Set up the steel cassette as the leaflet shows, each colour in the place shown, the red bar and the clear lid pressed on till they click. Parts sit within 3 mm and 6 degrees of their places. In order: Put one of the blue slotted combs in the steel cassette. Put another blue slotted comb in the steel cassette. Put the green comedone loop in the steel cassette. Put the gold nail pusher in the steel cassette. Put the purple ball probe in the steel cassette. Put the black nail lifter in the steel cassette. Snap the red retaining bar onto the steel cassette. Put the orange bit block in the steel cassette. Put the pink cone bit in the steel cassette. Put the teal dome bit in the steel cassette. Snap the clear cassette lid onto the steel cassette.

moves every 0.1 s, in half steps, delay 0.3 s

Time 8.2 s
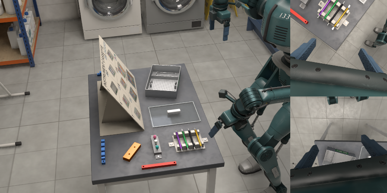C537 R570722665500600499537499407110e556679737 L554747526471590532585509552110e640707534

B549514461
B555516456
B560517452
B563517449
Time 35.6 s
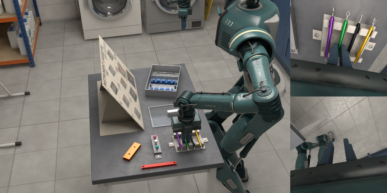C537 R539754745500600500518500598026e604705780 L523778545500600500599500511007e588702511

L491466581500508498500
L488490599500508498500
L489502603500508500500
L491506603500510500500
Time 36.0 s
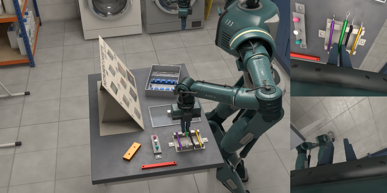C537 R539754745500600500518500598026e604705780 L522765553499600500600501509007e583704511

L491508603502510500500e408522532
L489508603502508500500e405524542
L489506603500508500500e404526550
L491506603500510500500
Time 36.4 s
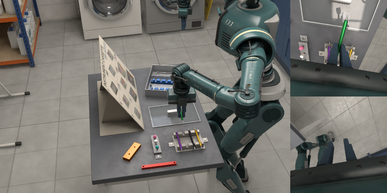C537 R539754745500600500518500598026e604705780 L520765575500600499600500502007e564710516

L489506601502510500500
L489506603502510500500
L491508603500508500500
L491506601500508500500
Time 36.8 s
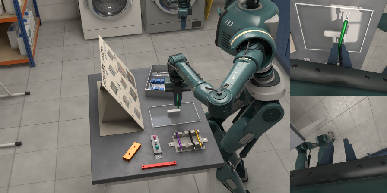C537 R539754745500600500518500598026e604705780 L518766597500600499600500495007e543715529

L489506601500510500500
L491506601502510500500
L492506595502508500500e456502590
L493504581500506500500
